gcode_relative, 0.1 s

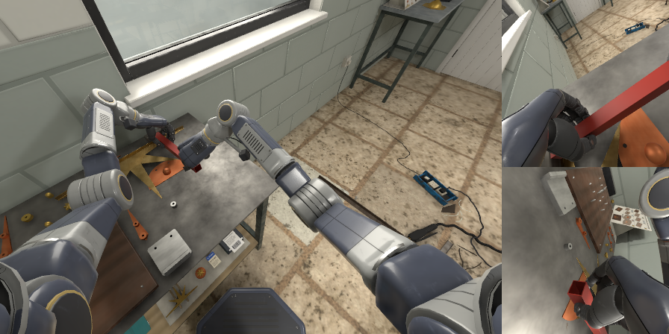R 525 192 87, 35 36 -86, -72 70 0, 9, tips 15 30 124, 15 63 125, 7 45 63, -10 43 56, -22 42 51. L 649 320 58, -11 -10 -99, -71 70 1, 19, tips 15 -31 124, 21 -65 125, 4 -65 125, -12 -65 122, -28 -65 109. Base. Head 0 53. Camera 111 2 622, 60 0 -80, 0 -100 0

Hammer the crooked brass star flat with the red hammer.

T1 G91 G1 X-0.6 Y-0.2 Z0.0 A0.0 B0.0 C0.0 S0.0
T2 G91 G1 X-0.9 Y-1.3 Z17.3 A2.6 B-2.6 C-0.2 S4.8
T2 M100 (ring) -0.6 1.1 -0.7
T2 M100 (little) 0.8 -1.3 0.5
